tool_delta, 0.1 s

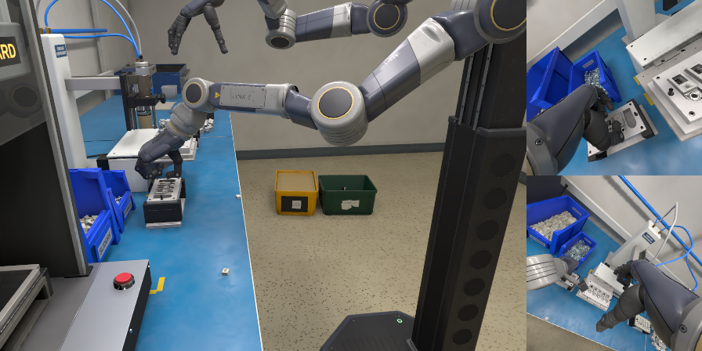R -154 48 953, 0 100 0, -99 0 -11, 96, tips 15 -12 123, 21 106 124, 4 106 125, -13 107 122, -28 104 102. L -245 339 832, -1 99 13, 99 -1 14, 11, tips 17 -28 106, 18 -66 108, 6 -43 74, -10 -40 66, -21 -39 59. Camera 413, 0 37 93, 100 1 0

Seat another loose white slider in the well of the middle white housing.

R500500500500500500500 L503504475499501503501t500500500i500500500m500500500r500500500l500500500
